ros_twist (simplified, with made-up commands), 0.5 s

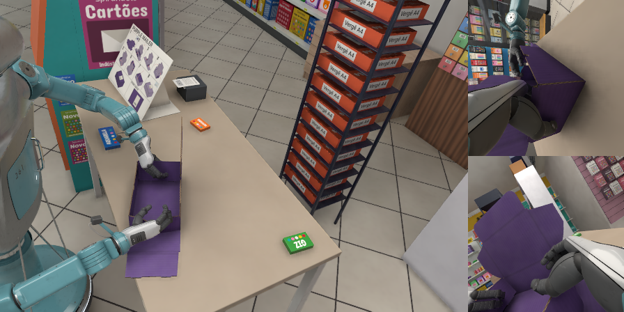R 530 -92 77, 29 94 -18, 95 -26 20, 35, tips 18 22 124, 21 71 125, 4 71 125. L 543 112 43, 66 7 -75, -5 100 5, 21, tips 15 -29 123, 21 -65 124, 4 -66 124. Base. Camera 567 -792 897, 19 74 -64, 98 -13 13

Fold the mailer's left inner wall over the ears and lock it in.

right_twist: {linear: {x: 0.000, y: 0.000, z: 0.000}, angular: {x: 0.00, y: 0.00, z: 0.00}}
right_gripper: {position: 0.038}
right_thumb: {thumb_x: 0.000, thumb_y: 0.000, thumb_z: 0.000}
right_index: {index_x: 0.000, index_y: 0.000, index_z: 0.000}
right_middle: {middle_x: 0.000, middle_y: 0.000, middle_z: 0.000}
left_twist: {linear: {x: 0.001, y: 0.003, z: -0.008}, angular: {x: -0.03, y: -0.09, z: 0.00}}
left_gripper: {position: 0.000}
left_thumb: {thumb_x: 0.003, thumb_y: -0.016, thumb_z: -0.004}
left_index: {index_x: 0.000, index_y: 0.010, index_z: -0.004}
left_middle: {middle_x: 0.000, middle_y: 0.009, middle_z: -0.001}
cmd_vel: {linear: {x: 0.000, y: 0.000}, angular: {z: 0.000}}
